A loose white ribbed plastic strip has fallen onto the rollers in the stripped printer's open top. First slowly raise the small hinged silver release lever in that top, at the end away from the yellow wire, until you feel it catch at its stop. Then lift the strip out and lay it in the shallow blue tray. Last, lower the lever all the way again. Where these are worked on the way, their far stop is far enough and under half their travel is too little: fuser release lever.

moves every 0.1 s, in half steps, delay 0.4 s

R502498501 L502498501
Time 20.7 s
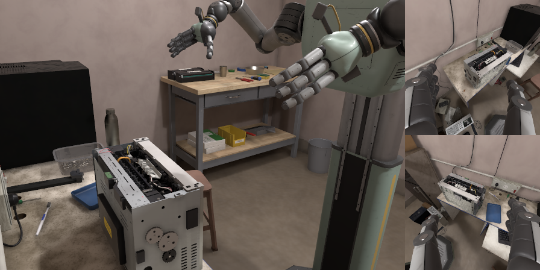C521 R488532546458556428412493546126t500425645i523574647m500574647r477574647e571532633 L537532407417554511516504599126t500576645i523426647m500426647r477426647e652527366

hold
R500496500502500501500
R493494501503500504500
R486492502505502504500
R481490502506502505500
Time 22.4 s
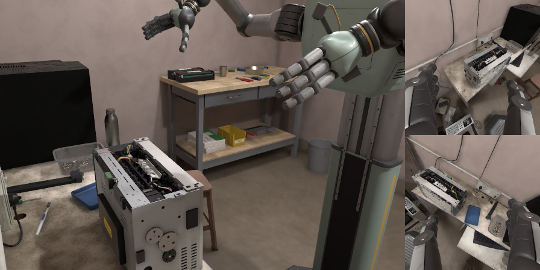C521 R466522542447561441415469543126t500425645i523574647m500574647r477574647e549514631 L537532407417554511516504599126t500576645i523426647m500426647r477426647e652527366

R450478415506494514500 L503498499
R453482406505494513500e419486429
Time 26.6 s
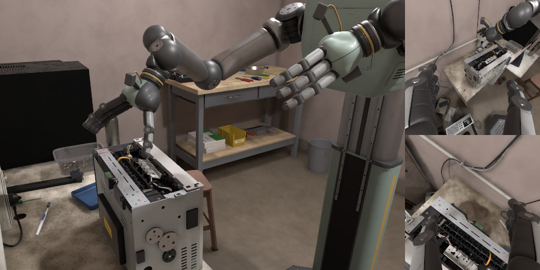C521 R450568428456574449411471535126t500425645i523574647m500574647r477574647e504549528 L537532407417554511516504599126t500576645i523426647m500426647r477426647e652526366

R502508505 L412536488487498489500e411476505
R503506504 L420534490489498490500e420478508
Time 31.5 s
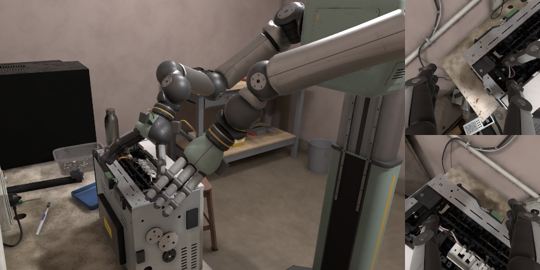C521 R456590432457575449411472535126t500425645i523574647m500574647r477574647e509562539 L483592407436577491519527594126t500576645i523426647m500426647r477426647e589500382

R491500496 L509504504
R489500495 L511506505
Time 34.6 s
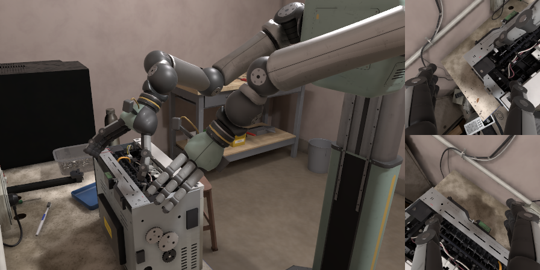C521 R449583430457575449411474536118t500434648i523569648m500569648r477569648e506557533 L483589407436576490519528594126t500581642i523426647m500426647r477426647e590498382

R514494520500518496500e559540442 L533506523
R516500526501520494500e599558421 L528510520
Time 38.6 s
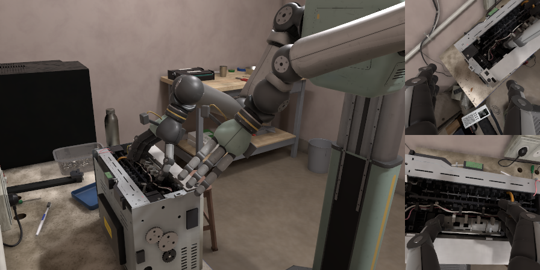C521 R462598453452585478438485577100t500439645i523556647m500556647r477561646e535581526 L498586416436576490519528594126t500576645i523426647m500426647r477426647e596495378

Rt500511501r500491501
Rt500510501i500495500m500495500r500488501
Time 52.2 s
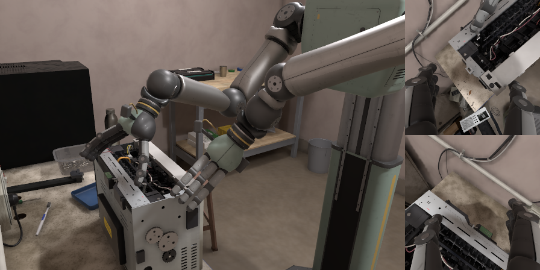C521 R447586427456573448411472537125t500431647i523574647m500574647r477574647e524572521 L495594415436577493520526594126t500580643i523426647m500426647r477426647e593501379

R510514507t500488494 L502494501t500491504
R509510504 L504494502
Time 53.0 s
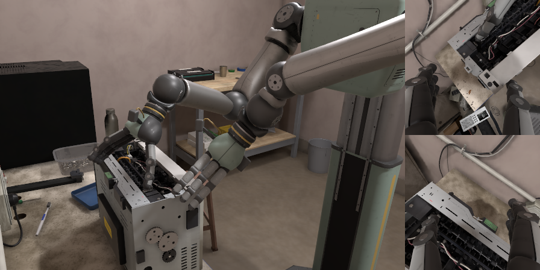C521 R450589430456573448411472537126t500425645i523574647m500574647r477574647e527575524 L496594416436577492520526594126t500575645i523426647m500426647r477426647e593500379

Lt500499500
Rt500489495 Lt500499500
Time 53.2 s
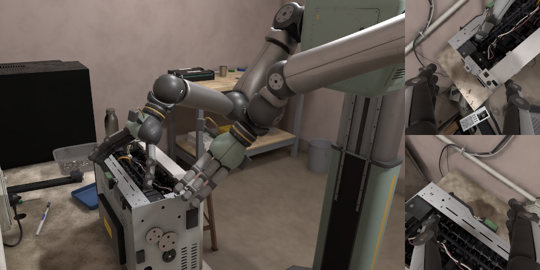C521 R450589430456573448411473537126t500425645i523574647m500574647r477574647e528575524 L496593416436577491520527594126t500573646i523426647m500426647r477426647e593500379

Re513506495 Lt500499500
R512510503e530514484 L502498501t500501500
Rt500489494e537516478
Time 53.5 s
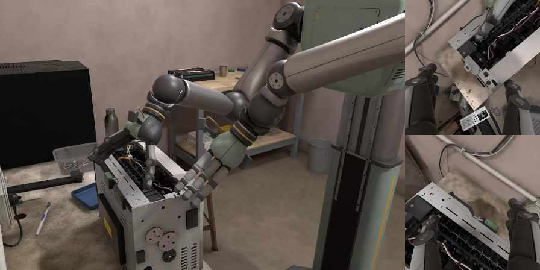C521 R450589430456573448411473537126t500426645i523574647m500574647r477574647e528575523 L496593416436576491519527594126t500572646i523426647m500426647r477426647e594500379

Re537514478 Lt500501500
Re535510479 L504498502
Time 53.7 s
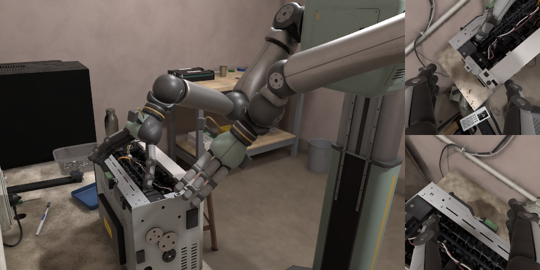C521 R450589430456573448411473537126t500425646i523574647m500574647r477574647e528575523 L496593416436576491519527594126t500573646i523426647m500426647r477426647e594500379

R510510503t500487493e532508480
Re530506479
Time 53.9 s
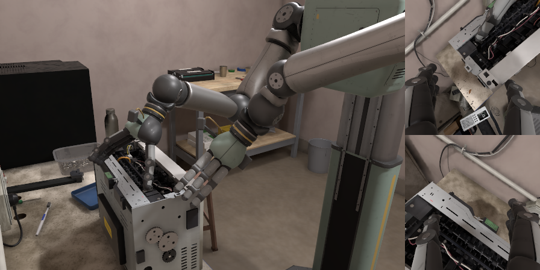C521 R450589430456574448411473537126t500426646i523574647m500574647r477574647e531577521 L496593416436576491519527594126t500574646i523426647m500426647r477426647e594500379

R506504501t500487493 L505492503t500501499
R500494496 L512484503
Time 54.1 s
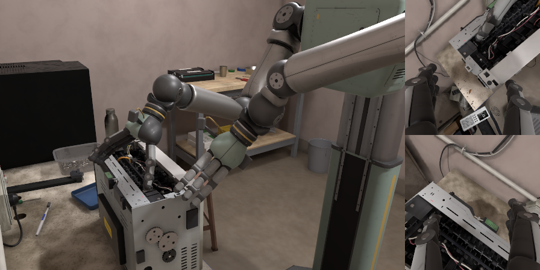C521 R451589430456574448411473537126t500426646i523574647m500574647r477574647e535578518 L496593416436576491519527594126t500574646i523426647m500426647r477426647e594500379

R497480496t500487493 L517472502
R502464505 L522460500t500501500
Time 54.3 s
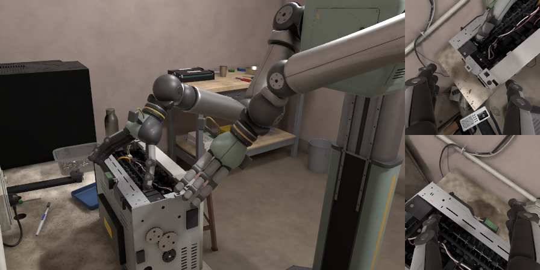C521 R450590430456574448411473537126t500426646i523574647m500574647r477574647e539579515 L496593416436576491519527594126t500575645i523426647m500426647r477426647e594500379

R509450518t500499499 L529452492
R519440534t500507504 L535452479
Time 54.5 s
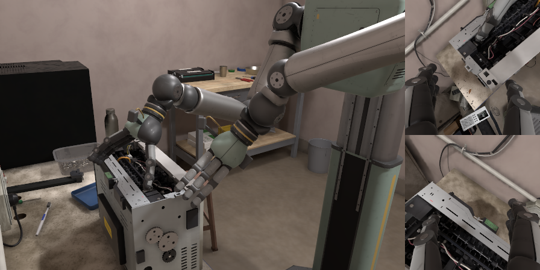C521 R450590430456574449411473536126t500424645i523574647m500574647r477574647e541579513 L497592416436576491519527594126t500575645i523426647m500426647r477426647e594499379

R526436546t500509505 L536456467
R528440556t500508505 L539462461
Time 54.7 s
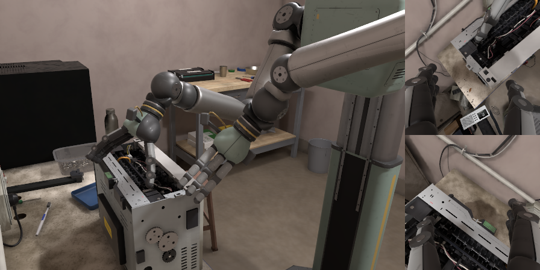C521 R450587429457574449411472535126t500416641i523574647m500574647r477574647e540578512 L499589416436576491519527594126t500575645i523426647m500426647r477426647e595498378

R523454553 L535470464e548482484
R514470540 L527478471
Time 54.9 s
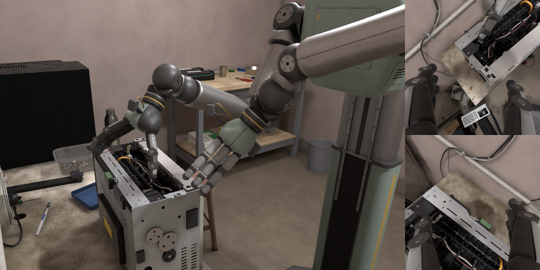C521 R451582432457574449411472535126t500415640i523574647m500574647r477574647e540577511 L502584414436576491519527594126t500576645i523426647m500426647r477426647e598495376

R505482522 L516486481
R501492512 L507492490
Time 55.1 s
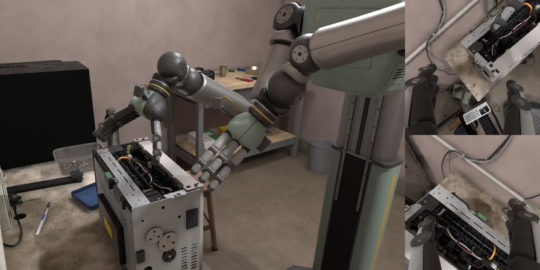C521 R454575437456574449411471535126t500420643i523574647m500574647r477574647e543578509 L506579410436576491519527594126t500576645i523426647m500426647r477426647e604492374

R499496506t500501500 L504496497
hold
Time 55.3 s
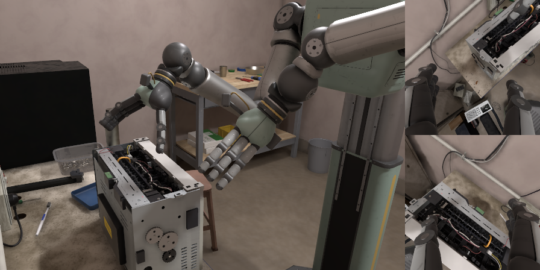C521 R456570442456574449411471535126t500423645i523574647m500574647r477574647e546578507 L509576406436576491519527594126t500576645i523426647m500426647r477426647e610490372

hold
hold
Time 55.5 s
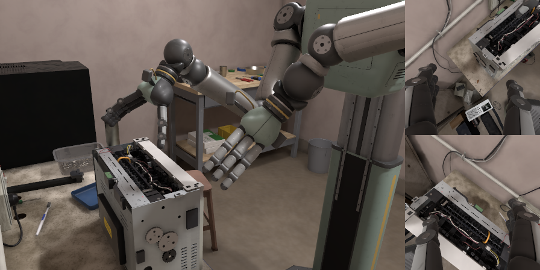C521 R457569444457574449411472535126t500423645i523574647m500574647r477574647e547578506 L511575404436576491519527594126t500576645i523426647m500426647r477426647e613489371

hold
hold
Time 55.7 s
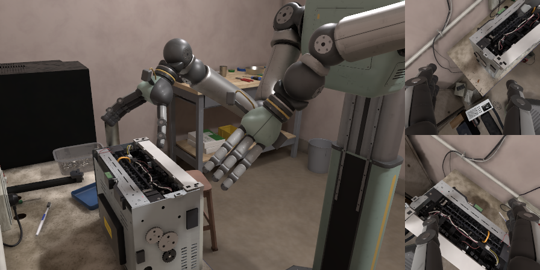C521 R457569444457574449411472535126t500424645i523574647m500574647r477574647e547578506 L511575404436576491519527594126t500576645i523426647m500426647r477426647e614489370

hold
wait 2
R503498504
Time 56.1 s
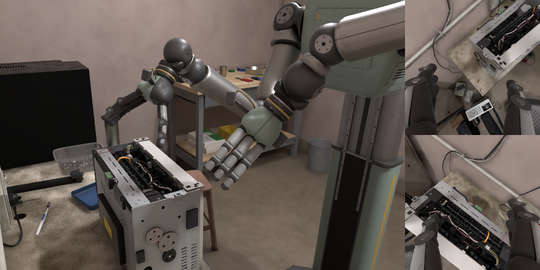C521 R457569444457574449411472535126t500424645i523574647m500574647r477574647e547578506 L511575404436576491519527594126t500576645i523426647m500426647r477426647e614489370

hold
hold
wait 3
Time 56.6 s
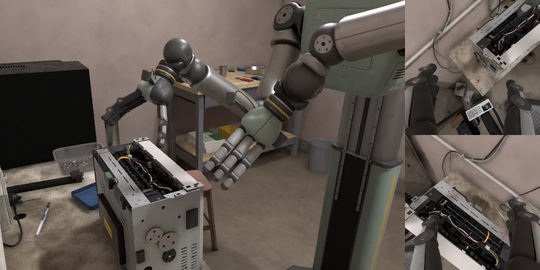C521 R457569444457574449411472535126t500424645i523574647m500574647r477574647e547578506 L511575404436576491519527594126t500576645i523426647m500426647r477426647e614489370

hold
hold
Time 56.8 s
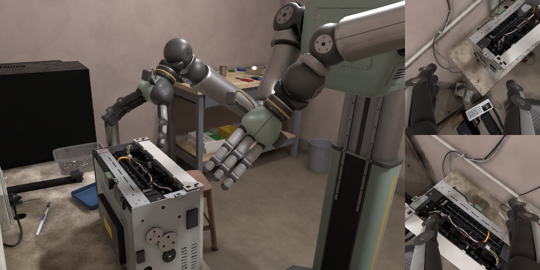C521 R457569444457574449411472535126t500424645i523574647m500574647r477574647e547578506 L511575404436576491519527594126t500576645i523426647m500426647r477426647e614489370

hold
hold
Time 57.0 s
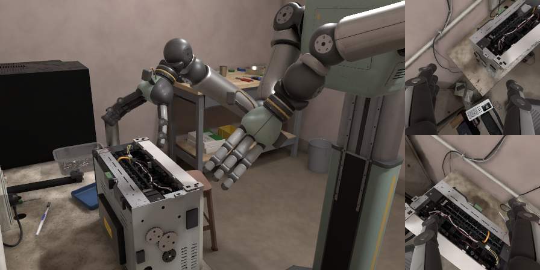C521 R457569444457574449411472535126t500424645i523574647m500574647r477574647e547578506 L511575404436576491519527594126t500576645i523426647m500426647r477426647e614489370

done
